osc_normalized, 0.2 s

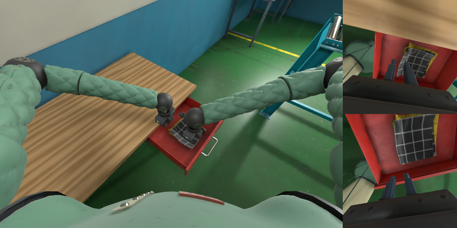R 487 -110 861, 4 -3 -100, 78 -63 5, 24. L 576 29 860, 4 -3 -100, 77 -63 5, 22. Base. Head 0 54. Camera 137 0 1584, 58 0 -82, 0 -100 0

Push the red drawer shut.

[0.006, -0.055, 0.135, 0.031, 0.038, 0.000, 0.57, -0.010, 0.022, 0.139, 0.031, 0.033, 0.001, 0.55, 0.000, 0.001, 0.001, 0.000, 0.000]
